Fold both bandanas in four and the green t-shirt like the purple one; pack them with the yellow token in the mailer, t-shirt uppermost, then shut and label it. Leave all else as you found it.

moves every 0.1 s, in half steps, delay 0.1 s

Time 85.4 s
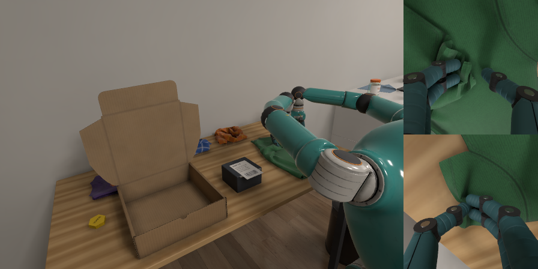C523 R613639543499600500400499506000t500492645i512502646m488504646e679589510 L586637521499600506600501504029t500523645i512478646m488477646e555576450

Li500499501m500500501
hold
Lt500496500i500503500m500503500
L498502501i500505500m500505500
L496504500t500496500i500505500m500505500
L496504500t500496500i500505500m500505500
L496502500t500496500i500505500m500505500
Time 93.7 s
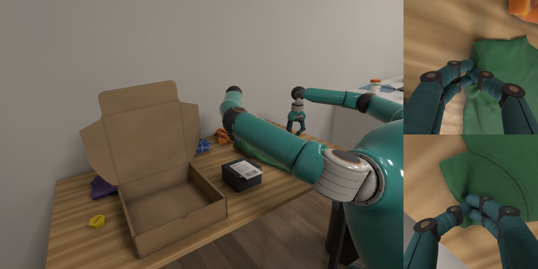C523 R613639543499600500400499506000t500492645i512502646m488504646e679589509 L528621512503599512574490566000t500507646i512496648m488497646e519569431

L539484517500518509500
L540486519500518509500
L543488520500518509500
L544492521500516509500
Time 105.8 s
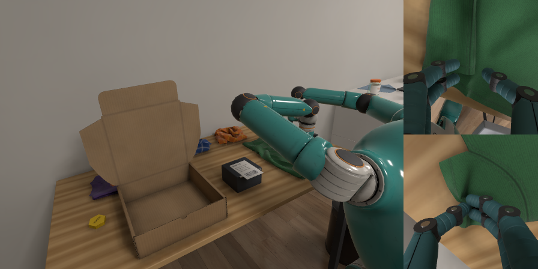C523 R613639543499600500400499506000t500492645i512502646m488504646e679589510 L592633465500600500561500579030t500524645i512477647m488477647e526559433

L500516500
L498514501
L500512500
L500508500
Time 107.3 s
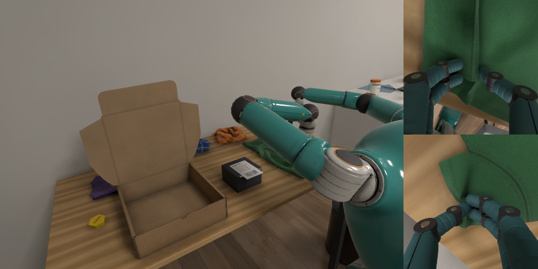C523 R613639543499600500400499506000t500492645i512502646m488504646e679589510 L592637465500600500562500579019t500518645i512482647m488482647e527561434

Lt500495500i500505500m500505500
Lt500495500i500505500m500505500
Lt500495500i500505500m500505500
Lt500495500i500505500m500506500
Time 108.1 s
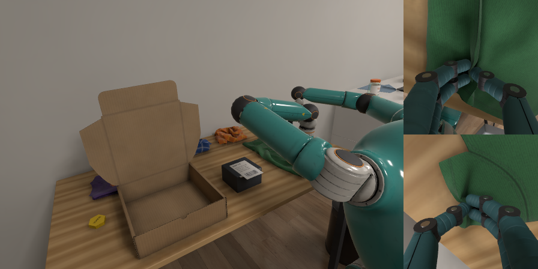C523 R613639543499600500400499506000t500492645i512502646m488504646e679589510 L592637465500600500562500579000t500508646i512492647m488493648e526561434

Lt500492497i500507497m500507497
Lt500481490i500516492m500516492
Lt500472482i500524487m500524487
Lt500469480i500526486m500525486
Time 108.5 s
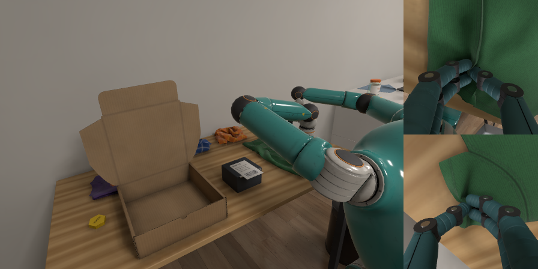C523 R613639543499600500400499506000t500492645i512502646m488504646e679589510 L592637465500600500562500579000t500506647i512494648m488495648e526561434

hold
Lt500471481
L499500498
hold
hold
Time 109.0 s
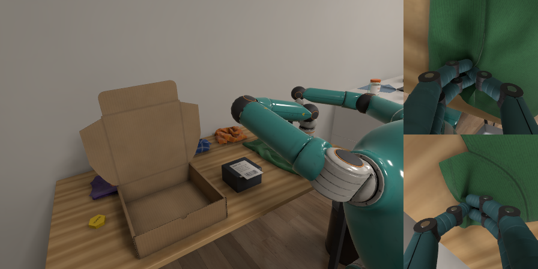C523 R613639543499600500400499506000t500492645i512502646m488504646e679589510 L592637465500600500562500579000t500505646i512494648m488499646e526561434

L499502498
hold
L497500499
hold
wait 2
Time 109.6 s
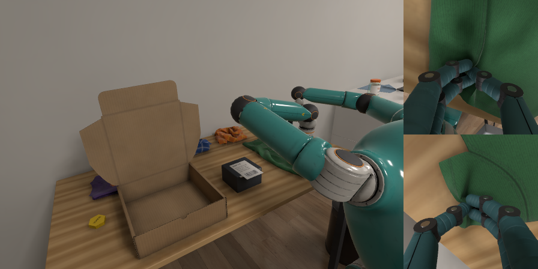C523 R613639543499600500400499506000t500492645i512502646m488504646e679589510 L591637465500600500562500579000t500505646i512494648m488499646e526561434

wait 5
L502498499
L503496496498504501500
L506490494498508501500
L507486492500512500500
L508488489500516500500
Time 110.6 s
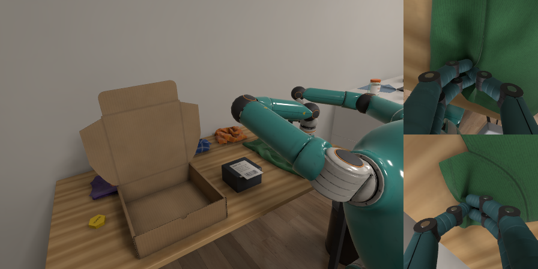C523 R613639543499600500400499506000t500492645i512502646m488504646e679589510 L592635464500600500565500576000t500505646i512494648m488499646e527560434

L509494488500516500500
L511498487500518500500
L509498488500518500500
L508500486500516500500
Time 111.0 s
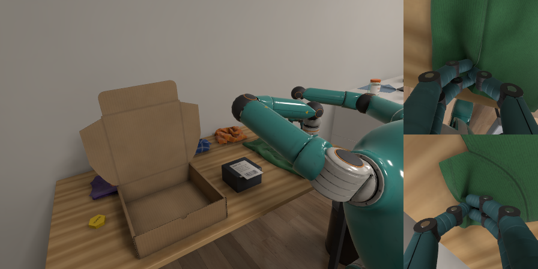C523 R613639543499600500400499506000t500492645i512502646m488504646e679589510 L594634461500600500574500567000t500505646i512494648m488499646e527559434

L510500485500516500500
L510500485500516500500
L510500485500518500500
L510502485499518498500
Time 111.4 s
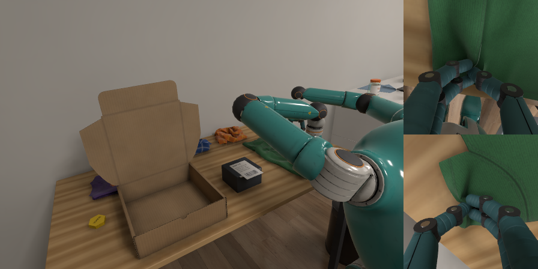C523 R613639543499600500400499506000t500492645i512502646m488504646e679589510 L596634458500600500581500558000t500505646i512494648m488499646e528559435

L509504488499516498500
L509506488500516500500
L508508489500514500500
L504506491500510500500
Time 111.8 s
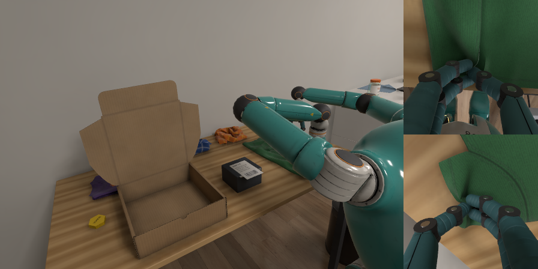C523 R613639543499600500400499506000t500492645i512502646m488504646e679589510 L598635455500600500588500548000t500505646i512494648m488499646e528560435

L502504495500506500500
hold
L502502499
hold
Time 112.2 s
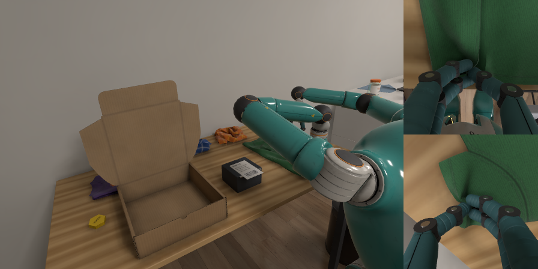C523 R613639543499600500400499506000t500492645i512502646m488504646e679589510 L599636454500600500590500544000t500505646i512494648m488499646e529561436

hold
L497500499t500472482i500524487m500520489
L494498497t500484489i500513492m500508494
L491498496t500509498i500491498m500486500e493492492
L491498496t500523500i500476499m500473501
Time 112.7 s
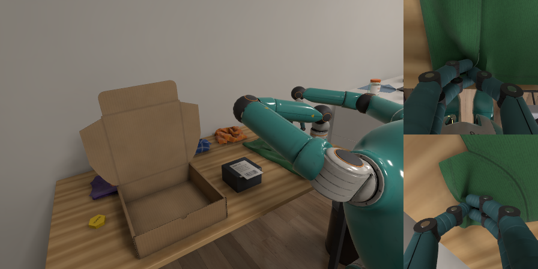C523 R613639543499600500400499506000t500492645i512502646m488504646e679589510 L598636454500600500590500544000t500505646i512494647m488499646e528561436

L495498498t500528501i500473500m500473502
Lt500522501i500480501m500478501
L500496500t500510500i500492500m500489500
Lt500503500
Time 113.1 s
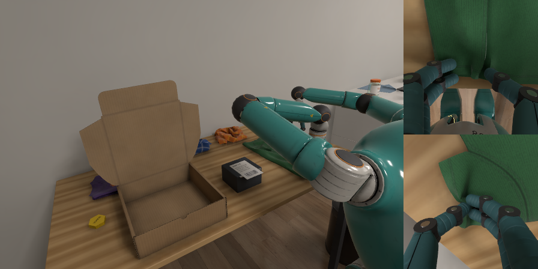C523 R613639543499600500400499506000t500492645i512502646m488504646e679589510 L597635453500600500590500544042t500531646i512470646m488473647e527560434

L500498500m500499500
L500498500
L500496500
L500496500
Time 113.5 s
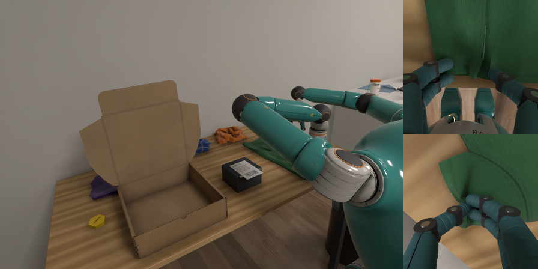C523 R613639543499600500400499506000t500492645i512502646m488504646e679589510 L597635453500600500590500544048t500534646i512468646m488468647e527559434

L500494500
L500492500
L500490500
L500488500
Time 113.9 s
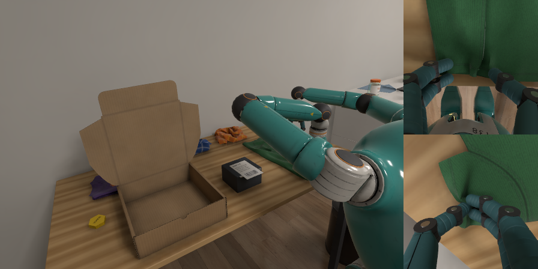C523 R613639543499600500400499506000t500492645i512502646m488504646e679589510 L597633453500600500590500544048t500534646i512468646m488468647e527559434

L499482503
L501478502
L504478503
L506480503
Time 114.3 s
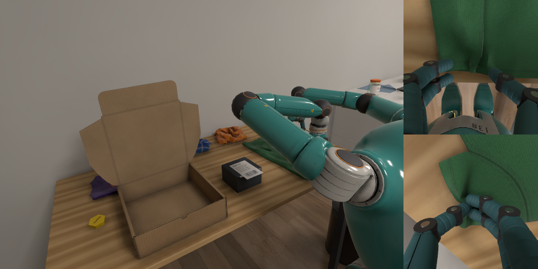C523 R613639543499600500400499506000t500492645i512502646m488504646e679589510 L597630454500600500590500544048t500534646i512468646m488468647e527557433

L504486503
hold
L500500500
hold
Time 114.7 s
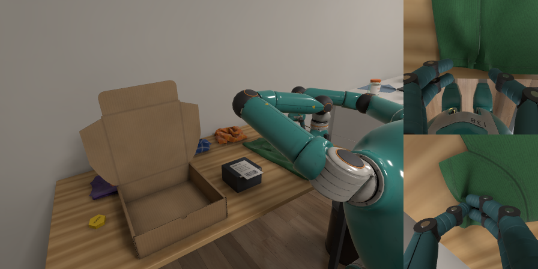C523 R613639543499600500400499506000t500492645i512502646m488504646e679589510 L598627454500600500590500544048t500534646i512468646m488468647e528556433

Lt500496500i500504500m500505500
L506498503t500488500i500511500m500511500
L513496507t500492498i500505499m500506499
L525494511t500498500i500502500m500503500
L537492516t500497500i500502500m500503500
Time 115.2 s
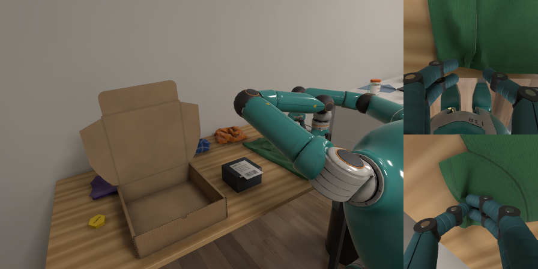C523 R613639543499600500400499506000t500492645i512502646m488504646e679589510 L600626455500600500590500544032t500525645i512475646m488476646e529556434

L544492521t500487496i500511497m500511497
L547494522500498500500t500498500i500502500m500503500
L548496521t500496499i500503499m500504499e550490520
L548498521t500489497i500508498m500509498e552492519
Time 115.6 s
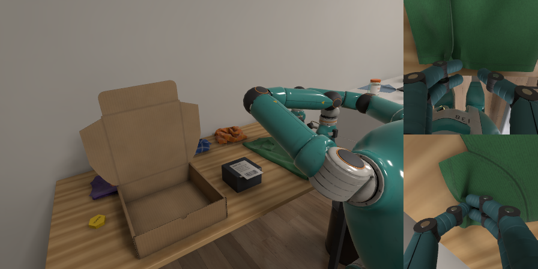C523 R613639543499600500400499506000t500492645i512502646m488504646e679589510 L609625459500600500589500545021t500519644i512480645m488481646e537555439

L549500523500498500500t500500501i500500501m500501500
L549502523t500506503i500497502m500495502
L549506523t500509503m500493502
L551510522
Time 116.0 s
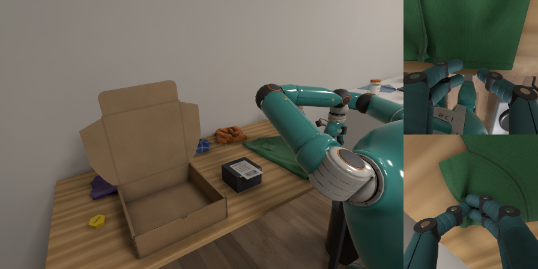C523 R613639543499600500400499506000t500492645i512502646m488504646e679589510 L620625464500600499589501546021t500519645i512480646m488482646e548555443

L548514521500498500500
L546516520
L538520518502498499500
L530524513
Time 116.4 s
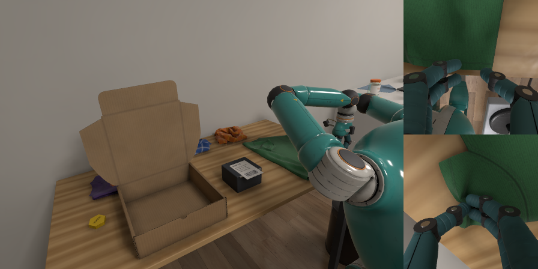C523 R613639543499600500400499506000t500492645i512502646m488504646e679589510 L630628468499600499588501547025t500522646i512479647m488479647e559558446

L521522509
L512516505
hold
hold
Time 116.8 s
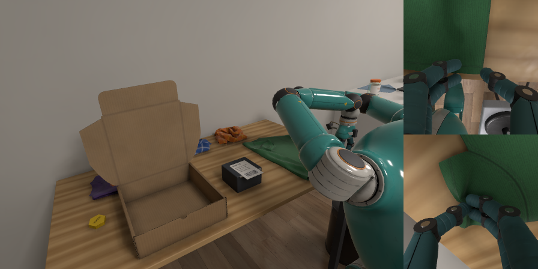C523 R613639543499600500400499506000t500492645i512502646m488504646e679589510 L634632470500600500588500547025t500522646i512479647m488479647e564561448

L500500500
hold
L500502500
L500512500
L499522498
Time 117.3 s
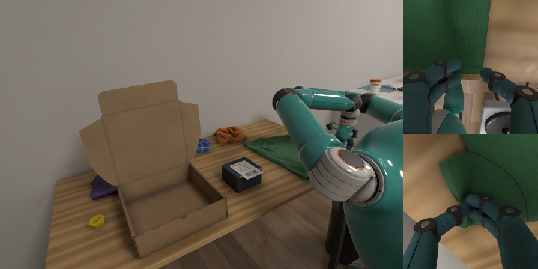C523 R613639543499600500400499506000t500492645i512502646m488504646e679589510 L634632470500600500588500547025t500522646i512479647m488479647e564561448

L497526499
L497524499
L499518498
L500510500
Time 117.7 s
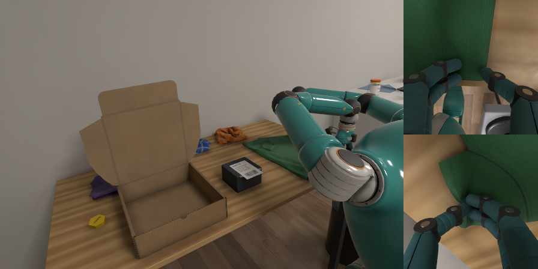C523 R613639543499600500400499506000t500492645i512502646m488504646e679589510 L634637470500600500588500547025t500522646i512479647m488479647e564563449

L500508500
L500508500
hold
hold
L500506500m500499501
hold
L500504500
Li500499501
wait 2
Lt500495500i500505500m500504500
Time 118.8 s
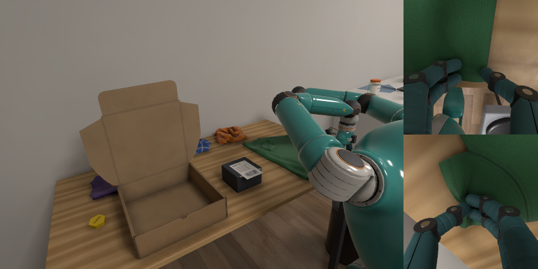C523 R613639543499600500400499506000t500492645i512502646m488504646e679589510 L634638470500600500588500547025t500522646i512479646m488480646e564564449

L497506499
L496506497t500495500i500505500m500505500
L496506497t500495500i500504500m500504500
L497504499t500495500i500504500m500504500
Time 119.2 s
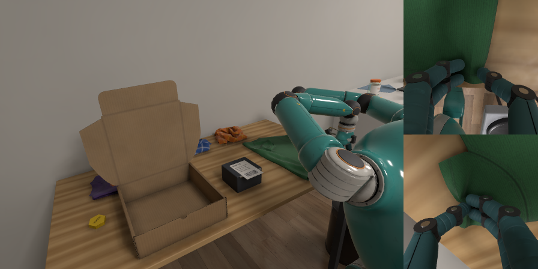C523 R613639543499600500400499506000t500492645i512502646m488504646e679589510 L633638470500600500588500547016t500517646i512484646m488484646e564564449

L495506498t500495500i500504501m500504501
Lt500495500i500504501m500504501
L496506497t500495500i500504501m500504501
L496506497t500495500i500505500m500505500
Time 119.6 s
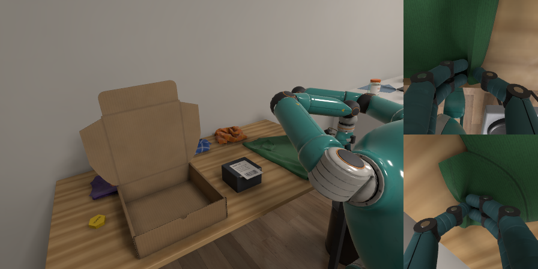C523 R613639543499600500400499506000t500492645i512502646m488504646e679589510 L632638469500600500588500547005t500511646i512489647m488489647e563564449

L496506497t500494500i500505500m500505500
L497506499t500494500i500505500m500505500
Lt500496499i500505500m500505500
Lt500498499i500506500m500506500
Lt500495498i500503499m500502499
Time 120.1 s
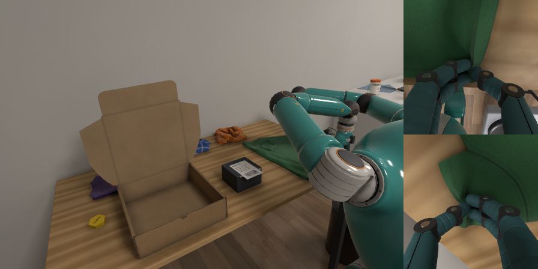C523 R613639543499600500400499506000t500492645i512502646m488504646e679589510 L631638469500600500588500547000t500509647i512493648m488493648e562563449

Lt500484492i500510495m500509495
L500506500t500474486i500517491m500517491
Lt500468480i500523487m500523487
Li500522488m500522488
Lt500470481
hold
Lt500471481
hold
R500498500
R498494501500498500500 L497502499
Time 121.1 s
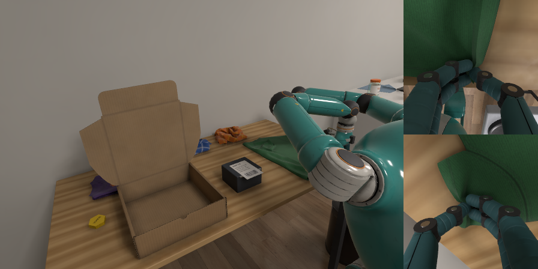C523 R613639543499600500400499506000t500492645i512502646m488504646e679589510 L632638469500600500588500547000t500506646i512494646m488494646e562563449

R498490501502496499500 L497500499499500498500
R496484497502494499500 L497498499501500497500
R494480497502492499500 L499494498
R491474496502490499500 L499492498503500496500
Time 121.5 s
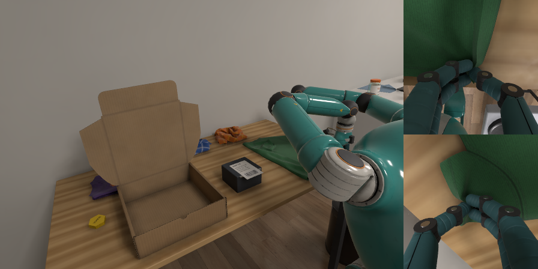C523 R613636543500600501400500502000t500492645i512502646m488504646e679588510 L631638469501600500588499547000t500506646i512494646m488494646e561563448

R487472493503488496500 L496490497502500495500
R483470491503486496500 L494490497502500495500
R483470489503486496500 L494488497503500496500
R480470488503486496500 L494488497503500494500
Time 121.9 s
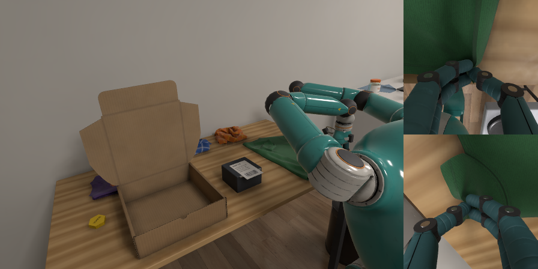C523 R610630542502600503400502493000t500492645i512502646m488504646e676586510 L630635468505600502588495547000t500506646i512495646m488494646e558562448

R474470487504480495500 L494488497505500493500
R468470484506476494500 L488486495504500491500
R463466479508476493500e464472497 L487486493504500491500
R458468478507476492500e462464494 L486486492504500491500
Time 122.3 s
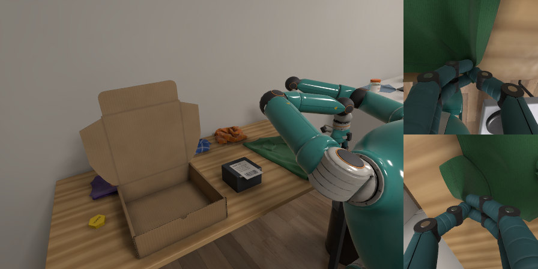C523 R604624538505600507403506478000t500492645i512502646m488504646e670582510 L629632467510599505588489547000t500506646i512495646m488494646e553561446

R455470477505476493500e457460492 L486486492504500491500
R454478475505476493500e458462491 L484490493504500491500
R454482475506476494500e459468488 L485492494504500491500
R457492476505476493500 L486496492504500491500
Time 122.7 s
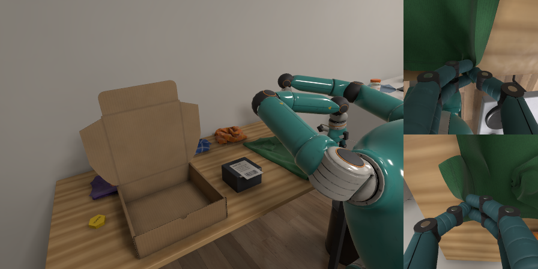C523 R594618534509599513409513461000t500492645i512502646m488504646e661574508 L626630466517598508587481546000t500506646i512495646m488494646e546560444

R458496478505476493500 L486498492505500493500
R458504478506476490500 L486502492505500493500
R458510478506476490500 L484504493504500491500
R458512478504476491500 L483504494506500490500
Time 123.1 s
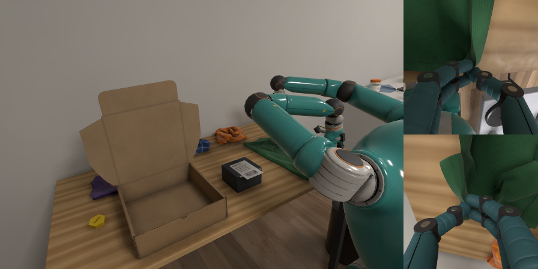C523 R585618529512598518418520446000t500492645i512502646m488503646e652572506 L623630464523597512585474545000t500505646i512495646m488494646e539561441

R461514478504476491500 L484504493504500491500
R461518478504476491500 L485506490504500491500
R464520481504476491500 L486506492504500491500
R467520482504478491500 L487506493504500491500
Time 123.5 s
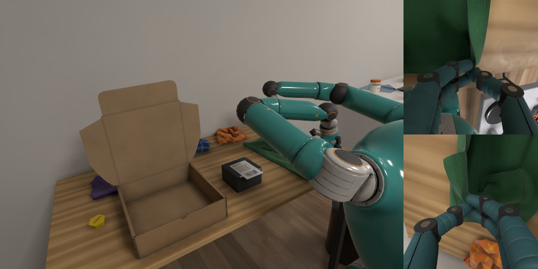C523 R577621524515596523431527433000t500492645i512502646m488503646e642573503 L620631462530594516583467544000t500505646i512495646m488494646e531563438

R471520484504480491500 L487506493503500494500
R474520487503484494500 L489510492503500494500
R477522488502486495500 L490512494
R483524489500490496500 L492512498503500496500
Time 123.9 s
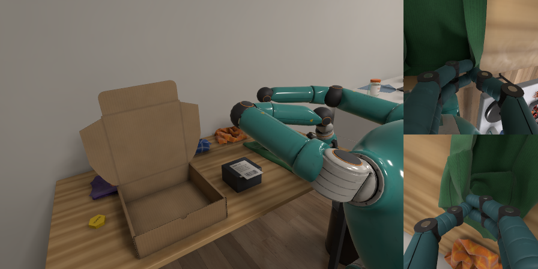C523 R571625521517594528442533425000t500493645i512502646m488503646e635575500 L617633461535592518581461543000t500505646i512495646m488494646e526566436

R486522492500490496500 L494510497
R488518495501492497500e487502493 L495510496501500497500e493502495
R491514496501494497500 L496508497501500497500
R494510497501496497500 L497506499
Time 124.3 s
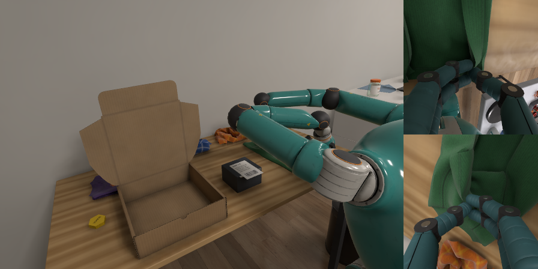C523 R568629520519594529448535422000t500493645i512502646m488503646e631577498 L616635460536591519580459543000t500505646i512495646m488494646e523567434

R496510497
R499504498500498500500 L500502500
R500500500
hold
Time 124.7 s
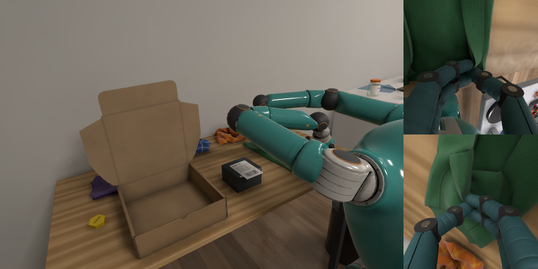C523 R567631519519594530450535421000t500493645i512502646m488503646e630577498 L615635460537591519580459543000t500505646i512495646m488494646e523568434

hold
L500500500502500499500
hold
hold
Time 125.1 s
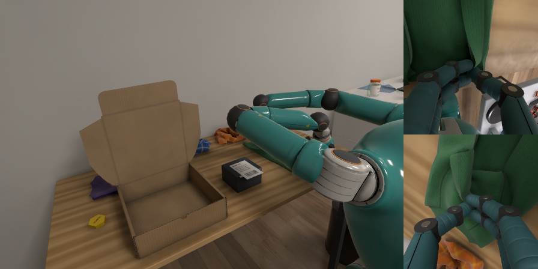C523 R567631519519594530450535421000t500493645i512502646m488503646e630577498 L616635460537591520580458543000t500505646i512495646m488494646e523568434

Rt500521487i500484490m500485491 Lt500476485i500517491m500518491
Rt500503496i500503497m500503498 Lt500496494i500500497m500500497
Rt500481501i500524501m500521501 L500498500t500520499i500479500m500480500
Rt500473502i500530501m500528502 Lt500527501i500477501m500474501
Rt500473502i500527501m500526502 Lt500528501i500474501m500474501
Rt500486500i500515500m500515500 Lt500515500i500486500m500486500
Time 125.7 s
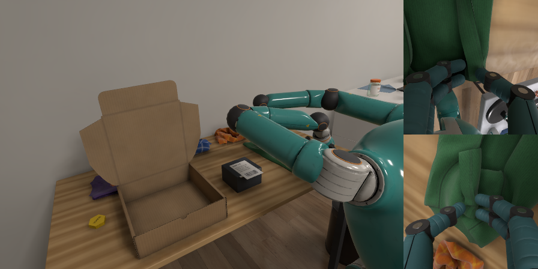C523 R567631519519594530450535421024t500478645i512520647m488519647e630577498 L616635460537591520580458543024t500521645i512480646m488479646e522568434

Rt500495500i500506500
Lt500501500i500497500
R499500498 L497502499m500497500
R498498497 L495500498i500497500
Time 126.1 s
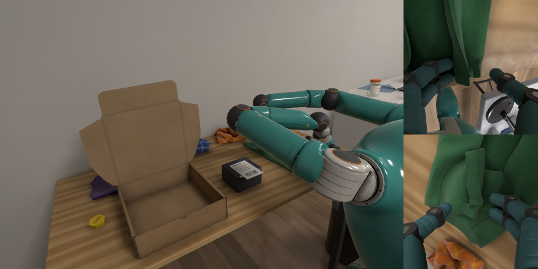C523 R567631519519594530450535421052t500465646i512534647m488534647e630577498 L616635460537591520580458543051t500535645i512467646m488468646e523568434

R497498495 L494500497m500497501
R497498495 L494498497i500497501m500497501
R497500495 L494498497m500497501
R497498495 L494498497
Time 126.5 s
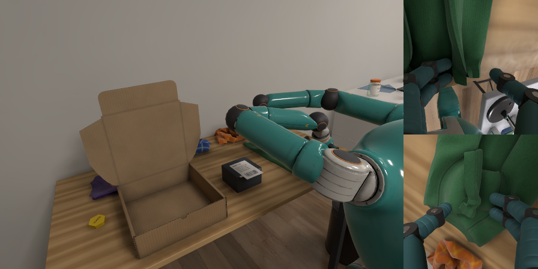C523 R566630518519594530450535421052t500465646i512534647m488534647e630577497 L614635460537591520580458543052t500535645i512465647m488466647e521568433

R495498496 L494498497
R495498496 L495498498
R497500495 L495498498i500501500m500499500
R497500495 L494498497m500501500
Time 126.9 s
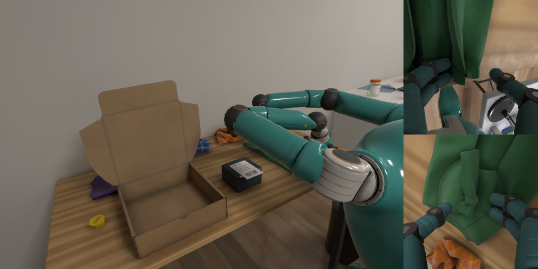C523 R566630517519594530450535421052t500465646i512534647m488534647e629577497 L613634459537591520580458543053t500535645i512465647m488464647e520567432

R497500495 L494498497
R497498495 L494498497
R498498497 L495498496
R498498497 L495498496
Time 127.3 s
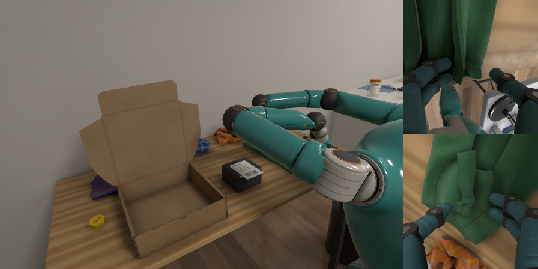C523 R565630516519594530450535421052t500465646i512534647m488534647e628577497 L612634458537591520580458543053t500535645i512465647m488465647e519567431

R497498495 L495498498
R497498495 L495498498
R497500495 L494498497
R498500497 L494498497
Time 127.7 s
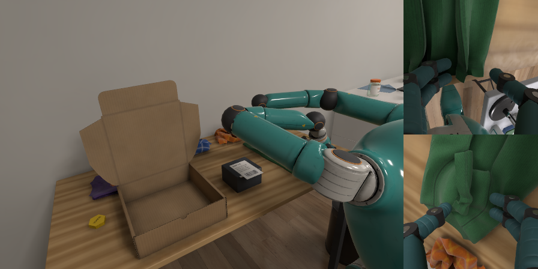C523 R564629515519594530450535421052t500465646i512534647m488534647e628577496 L611633458537591520580458543053t500535645i512466647m488465647e518567430

R498494497 L496494497
R499488498 L499486498
R499480498 L499480498
R500476500 L500476500
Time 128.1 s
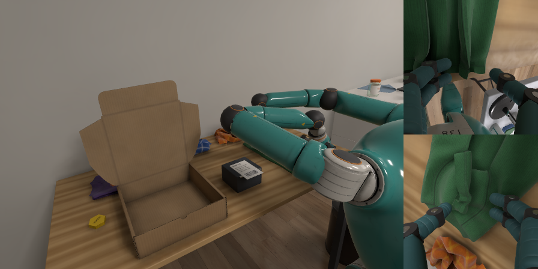C523 R564628515519594530450535421052t500465646i512534647m488534647e627576496 L610631457537591520580458543053t500535645i512466647m488465647e517566429

R500470500e498478497 L500472500
R500466500e501464493 L498466501e501476490
R500472500e501468493 L498472501
hold
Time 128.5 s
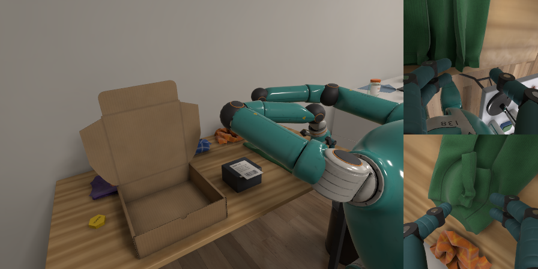C523 R564621515519594530450535421052t500465646i512534647m488534647e627571495 L610625457537591520580458543053t500535645i512466647m488465647e517563427

R501498502
L501500502
hold
R502500499t500509500i500491500m500492500 L499498498t500492500i500509499m500509499
